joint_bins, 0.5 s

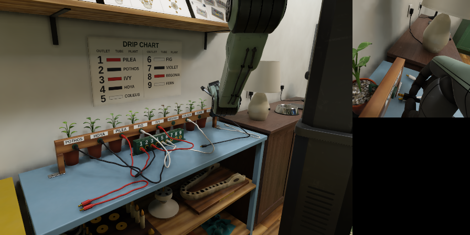R joints 57 39 59 -19 -60 63, 482 -673 878, 35 -11 -93, -31 -95 0, 1, tips 23 41 128, 25 67 130, 8 54 75, -14 52 67. Torso joints 655. Base. Camera -109 573 1263, 56 -78 -28, -81 -59 1

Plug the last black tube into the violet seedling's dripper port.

126 132 120 125 133 133 0 129 129 127 129 126 127 128 128 128 128 128 128 128 128 128 128
